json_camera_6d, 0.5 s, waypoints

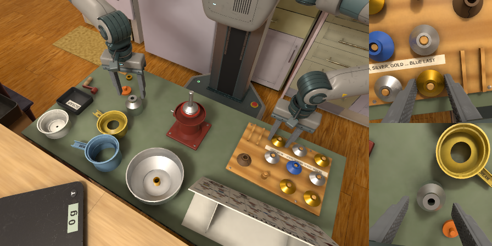R -192 -110 840, -1 58 81, -99 -14 8, 76. L 334 59 816, -2 58 82, -87 -41 27, 50. Base. Camera 716, 2 -58 -82
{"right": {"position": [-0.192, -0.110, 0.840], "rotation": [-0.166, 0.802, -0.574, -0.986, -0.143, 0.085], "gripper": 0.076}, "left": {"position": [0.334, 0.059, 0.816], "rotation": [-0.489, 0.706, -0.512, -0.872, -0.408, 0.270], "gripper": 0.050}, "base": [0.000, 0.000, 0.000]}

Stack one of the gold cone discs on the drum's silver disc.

{"right": {"position": [-0.192, -0.110, 0.840], "rotation": [-0.166, 0.802, -0.575, -0.986, -0.142, 0.086], "gripper": 0.076}, "left": {"position": [0.298, 0.001, 0.746], "rotation": [-0.489, 0.706, -0.512, -0.872, -0.408, 0.270], "gripper": 0.044}, "base": [0.000, 0.000, 0.000]}
